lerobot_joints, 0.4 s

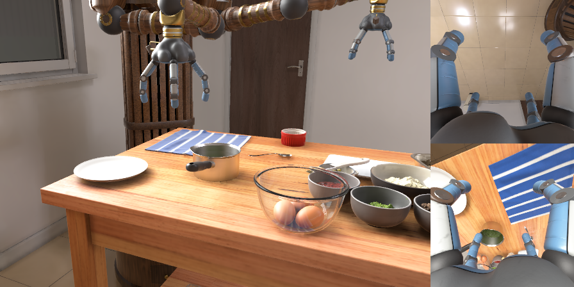R joints -58 86 83 102 -87 -99 -117, 682 -127 189, -1 2 -100, 29 96 1, 170, tips 0 -95 179, 94 0 179, 0 94 179, -94 0 179. L joints 17 96 79 75 -93 -103 -2, 523 815 300, -1 -2 -100, 0 -100 2, 195, tips 0 110 179, 110 0 179, 0 -110 179, -110 0 179. Torso joints 366. Camera 1791 -438 365, -89 36 -28, 37 93 1
{"right_j1.pos": -57.5, "right_j2.pos": 86.2, "right_j3.pos": 82.8, "right_j4.pos": 101.7, "right_j5.pos": -86.9, "right_j6.pos": -98.8, "right_j7.pos": -117.1, "right_grip.pos": 87, "right_thumb_x.pos": 0.0, "right_thumb_y.pos": -95.3, "right_thumb_z.pos": 179.2, "right_index_x.pos": 94.4, "right_index_y.pos": 0.0, "right_index_z.pos": 179.3, "right_middle_x.pos": 0.0, "right_middle_y.pos": 94.3, "right_middle_z.pos": 179.3, "right_ring_x.pos": -94.4, "right_ring_y.pos": 0.0, "right_ring_z.pos": 179.3, "left_j1.pos": 16.6, "left_j2.pos": 96.3, "left_j3.pos": 79.1, "left_j4.pos": 74.6, "left_j5.pos": -93.4, "left_j6.pos": -102.7, "left_j7.pos": -2.2, "left_grip.pos": 100, "left_thumb_x.pos": 0.0, "left_thumb_y.pos": 109.8, "left_thumb_z.pos": 178.8, "left_index_x.pos": 109.8, "left_index_y.pos": 0.0, "left_index_z.pos": 178.8, "left_middle_x.pos": 0.0, "left_middle_y.pos": -109.8, "left_middle_z.pos": 178.8, "left_ring_x.pos": -109.8, "left_ring_y.pos": 0.0, "left_ring_z.pos": 178.8, "t1.pos": 366.2}

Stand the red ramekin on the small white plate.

{"right_j1.pos": -63.7, "right_j2.pos": 86.6, "right_j3.pos": 84.6, "right_j4.pos": 96.4, "right_j5.pos": -85.3, "right_j6.pos": -96.5, "right_j7.pos": -92.7, "right_grip.pos": 77, "right_thumb_x.pos": 0.0, "right_thumb_y.pos": -85.0, "right_thumb_z.pos": 179.2, "right_index_x.pos": 83.7, "right_index_y.pos": 0.0, "right_index_z.pos": 179.3, "right_middle_x.pos": 0.0, "right_middle_y.pos": 83.7, "right_middle_z.pos": 179.3, "right_ring_x.pos": -83.7, "right_ring_y.pos": 0.0, "right_ring_z.pos": 179.3, "left_j1.pos": 16.4, "left_j2.pos": 96.4, "left_j3.pos": 78.8, "left_j4.pos": 75.0, "left_j5.pos": -93.2, "left_j6.pos": -102.3, "left_j7.pos": -2.3, "left_grip.pos": 100, "left_thumb_x.pos": 0.0, "left_thumb_y.pos": 109.8, "left_thumb_z.pos": 178.8, "left_index_x.pos": 109.9, "left_index_y.pos": 0.0, "left_index_z.pos": 178.8, "left_middle_x.pos": 0.0, "left_middle_y.pos": -109.9, "left_middle_z.pos": 178.8, "left_ring_x.pos": -109.9, "left_ring_y.pos": 0.0, "left_ring_z.pos": 178.8, "t1.pos": 363.4}
